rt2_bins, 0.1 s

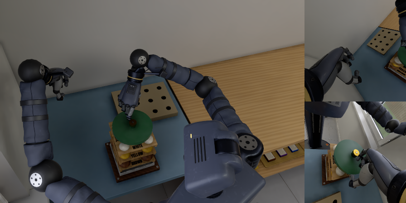R 485 -71 266, 0 0 -100, -54 84 0, 35, tips 15 11 112, 15 80 113, 7 43 74, -10 40 66, -21 39 60. L 643 126 377, -13 -9 -99, -74 67 4, 24, tips 16 -20 106, 16 -74 108, 6 -43 74, -10 -40 66, -21 -39 60. Base. Camera -78 379 1199, 46 -45 -77, -64 -77 7

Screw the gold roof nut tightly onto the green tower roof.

0 122 124 128 128 128 128 164 128 128 128 128 130 128 128 128 128 128 128 128 128 128 128 128 128 128 128 128 128 193 128 128 128 128 128 128 128 128 128 128 128 128 128 128 128 128 128 128
